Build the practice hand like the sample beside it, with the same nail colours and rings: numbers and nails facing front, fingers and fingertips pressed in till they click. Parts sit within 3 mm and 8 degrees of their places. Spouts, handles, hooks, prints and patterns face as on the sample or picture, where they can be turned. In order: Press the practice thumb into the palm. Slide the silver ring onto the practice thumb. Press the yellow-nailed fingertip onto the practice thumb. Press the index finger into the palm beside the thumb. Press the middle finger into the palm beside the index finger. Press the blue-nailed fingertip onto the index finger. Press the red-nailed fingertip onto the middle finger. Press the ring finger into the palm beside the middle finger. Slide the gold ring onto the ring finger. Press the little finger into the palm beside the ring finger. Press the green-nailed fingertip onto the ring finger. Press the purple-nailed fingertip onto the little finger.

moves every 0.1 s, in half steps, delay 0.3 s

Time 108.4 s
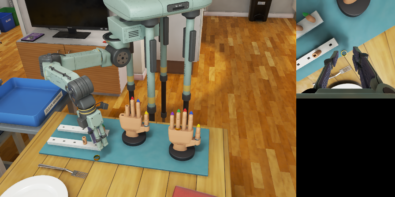C533 R440681450509600498577491437041e384633525

R502510499
R500504500
hold
hold
hold
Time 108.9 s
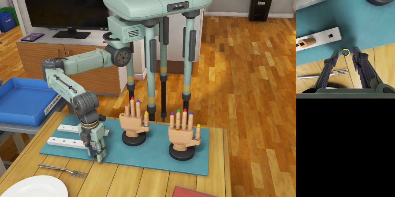C533 R438691447500600500589500455041e387636522

hold
R501510502500500500496
R501518502
R501518502
R500510500
R500504500
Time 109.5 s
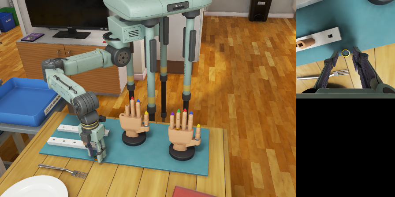C533 R438693447500600500589500454039e387636522

R500504500500500500496
hold
hold
R502504499500500500490
R502504499500500500490
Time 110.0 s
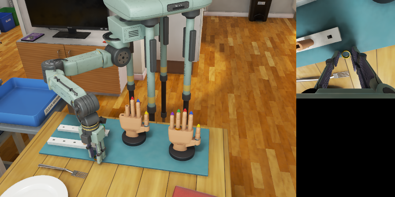C533 R438694447500600500589500454033e386638522

R502504499500500500490
R500504500500500500476
hold
hold
hold
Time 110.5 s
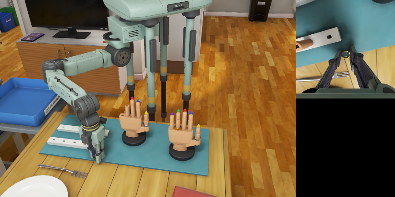C533 R438694447500600500589500454023e387638522

hold
hold
hold
R501488502500492500500
R504468505500482500500
